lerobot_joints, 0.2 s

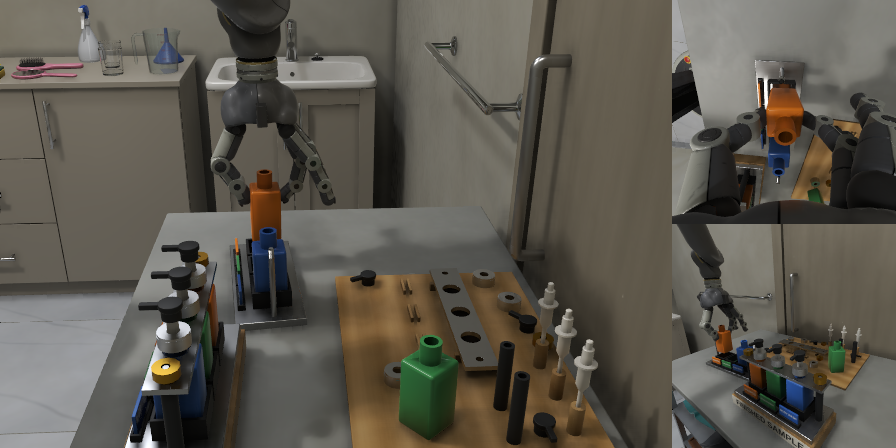R joints -40 33 12 103 -23 52 21, 418 413 132, 1 0 -100, 93 37 1, 38, tips 0 -31 175, 30 95 176, 0 30 177, -30 96 176. Torso joints 832. Camera 748 -539 537, -20 89 -42, 98 22 0
{"j1.pos": -39.9, "j2.pos": 33.1, "j3.pos": 11.7, "j4.pos": 103.1, "j5.pos": -23.3, "j6.pos": 51.7, "j7.pos": 21.1, "grip.pos": 25, "thumb_x.pos": 0.0, "thumb_y.pos": -31.5, "thumb_z.pos": 174.7, "index_x.pos": 30.3, "index_y.pos": 94.7, "index_z.pos": 175.8, "middle_x.pos": 0.0, "middle_y.pos": 30.1, "middle_z.pos": 177.1, "ring_x.pos": -30.3, "ring_y.pos": 95.6, "ring_z.pos": 176.0, "t1.pos": 831.9}

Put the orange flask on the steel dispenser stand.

{"j1.pos": -39.8, "j2.pos": 32.9, "j3.pos": 12.1, "j4.pos": 103.5, "j5.pos": -23.2, "j6.pos": 51.9, "j7.pos": 20.6, "grip.pos": 16, "thumb_x.pos": 0.0, "thumb_y.pos": 7.8, "thumb_z.pos": 157.1, "index_x.pos": 30.3, "index_y.pos": 94.2, "index_z.pos": 175.8, "middle_x.pos": 0.0, "middle_y.pos": -27.9, "middle_z.pos": 142.2, "ring_x.pos": -30.3, "ring_y.pos": 94.4, "ring_z.pos": 176.7, "t1.pos": 831.9}
